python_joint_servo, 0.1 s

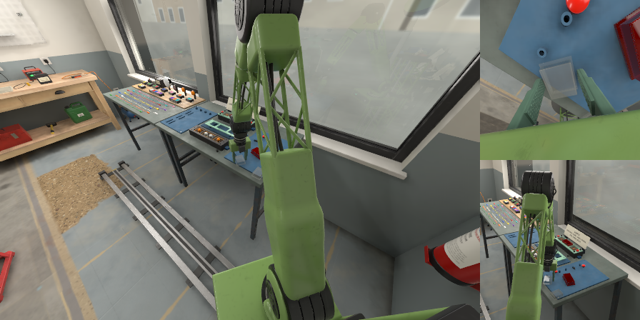R joints 2 32 124 1 23 -4, 693 -20 843, 1 0 -100, 3 -100 0, 60. Torso joints 546. Base. Head -16 42. Camera 20 172 1474, 71 -20 -67, -28 -96 0
arm.servo_j([0.034, 0.558, 2.169, 0.010, 0.409, -0.068])
arm.gripper.move(0.060)
torso.move(0.546)
base.move(0.000, 0.000, 0.000)
head.move(-0.279, 0.735)

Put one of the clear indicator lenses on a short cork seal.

arm.gripper.move(0.039)
